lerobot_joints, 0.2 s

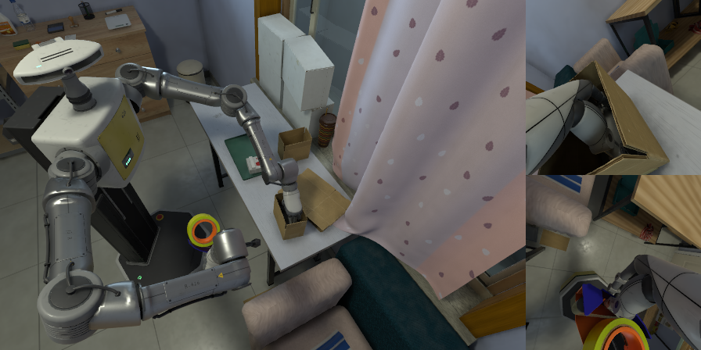R joints 78 81 -91 97 -65 86 -72, 474 -318 1002, -37 68 -64, -15 -72 -68, 0, tips 17 43 133, 25 56 135, 7 57 135, -11 55 131. L joints 78 20 -96 65 102 -27 -18, 723 -63 804, 1 1 -100, -35 94 0, 56, tips 10 -2 136, 16 -100 137, 6 -47 78, -11 -44 70. Torso joints 747. Base. Camera 656 -672 1881, -5 61 -79, 100 7 0
{"right_j1.pos": 77.9, "right_j2.pos": 81.0, "right_j3.pos": -91.3, "right_j4.pos": 96.7, "right_j5.pos": -65.3, "right_j6.pos": 86.5, "right_j7.pos": -71.9, "right_grip.pos": 0, "right_thumb_x.pos": 17.3, "right_thumb_y.pos": 42.6, "right_thumb_z.pos": 133.4, "right_index_x.pos": 25.1, "right_index_y.pos": 56.0, "right_index_z.pos": 135.5, "right_middle_x.pos": 6.7, "right_middle_y.pos": 56.7, "right_middle_z.pos": 134.7, "right_ring_x.pos": -10.7, "right_ring_y.pos": 55.2, "right_ring_z.pos": 130.9, "left_j1.pos": 78.1, "left_j2.pos": 20.4, "left_j3.pos": -96.3, "left_j4.pos": 64.8, "left_j5.pos": 101.5, "left_j6.pos": -27.3, "left_j7.pos": -17.8, "left_grip.pos": 54, "left_thumb_x.pos": 10.4, "left_thumb_y.pos": -1.9, "left_thumb_z.pos": 135.7, "left_index_x.pos": 16.3, "left_index_y.pos": -100.3, "left_index_z.pos": 137.2, "left_middle_x.pos": 6.5, "left_middle_y.pos": -47.1, "left_middle_z.pos": 78.1, "left_ring_x.pos": -10.6, "left_ring_y.pos": -43.5, "left_ring_z.pos": 69.6, "t1.pos": 746.7, "forward.pos": 0.0, "left.pos": 0.0, "turn_left.pos": 0.0}

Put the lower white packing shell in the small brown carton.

{"right_j1.pos": 77.8, "right_j2.pos": 81.1, "right_j3.pos": -91.3, "right_j4.pos": 96.6, "right_j5.pos": -65.1, "right_j6.pos": 86.5, "right_j7.pos": -72.1, "right_grip.pos": 0, "right_thumb_x.pos": 14.3, "right_thumb_y.pos": 78.6, "right_thumb_z.pos": 113.6, "right_index_x.pos": 20.0, "right_index_y.pos": 34.8, "right_index_z.pos": 124.5, "right_middle_x.pos": 6.1, "right_middle_y.pos": 52.3, "right_middle_z.pos": 133.3, "right_ring_x.pos": -10.7, "right_ring_y.pos": 49.9, "right_ring_z.pos": 128.6, "left_j1.pos": 78.0, "left_j2.pos": 20.2, "left_j3.pos": -96.4, "left_j4.pos": 64.7, "left_j5.pos": 101.3, "left_j6.pos": -27.0, "left_j7.pos": -17.8, "left_grip.pos": 63, "left_thumb_x.pos": 9.5, "left_thumb_y.pos": 4.1, "left_thumb_z.pos": 134.5, "left_index_x.pos": 16.2, "left_index_y.pos": -106.1, "left_index_z.pos": 135.9, "left_middle_x.pos": 6.5, "left_middle_y.pos": -47.1, "left_middle_z.pos": 78.0, "left_ring_x.pos": -10.6, "left_ring_y.pos": -43.5, "left_ring_z.pos": 70.3, "t1.pos": 746.8, "forward.pos": 0.0, "left.pos": 0.0, "turn_left.pos": 0.0}
